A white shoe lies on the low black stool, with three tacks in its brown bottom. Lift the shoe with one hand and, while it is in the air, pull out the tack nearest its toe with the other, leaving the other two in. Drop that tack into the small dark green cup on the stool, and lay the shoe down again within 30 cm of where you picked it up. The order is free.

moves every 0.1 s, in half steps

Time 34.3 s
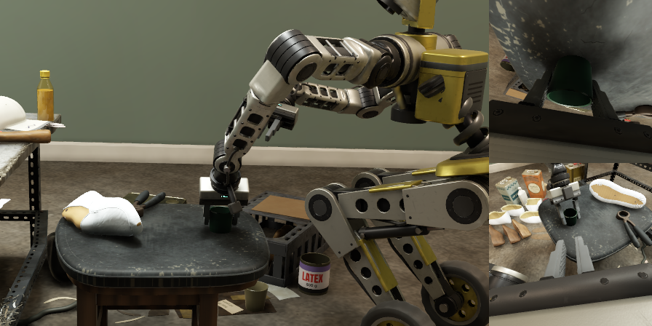C515 R517601697466545417406482529016e597587779 L494643645494586550401500488057e528537588

hold
hold
L500500500500500500529
hold
hold
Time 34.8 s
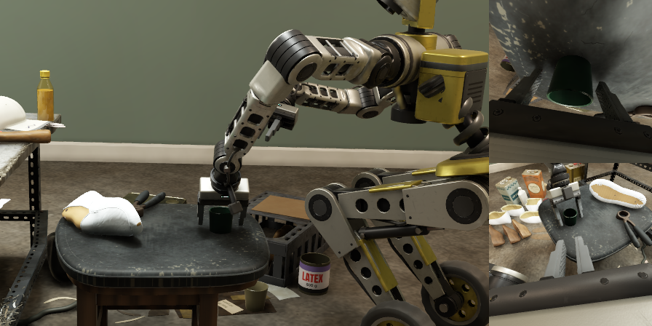C515 R517601697466545417406482529016e597587779 L494643645494586550401500488086e528537588

hold
L500498500
L500490500
L500476500
L500456500
L500436498
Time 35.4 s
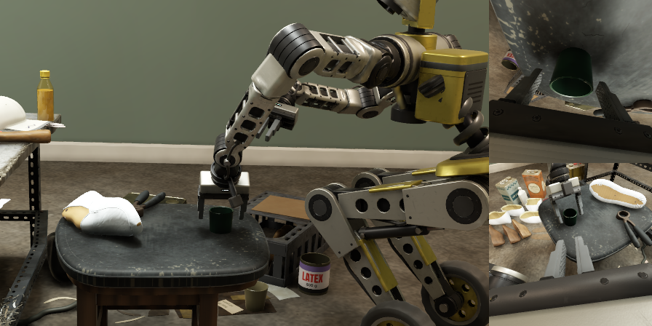C515 R517601697466545417406482529016e597587779 L494637645494586550401500488086e529532588

L500420494e528432500
L501412490
L501416488
L501428488e547460489
R500500500 L503452490
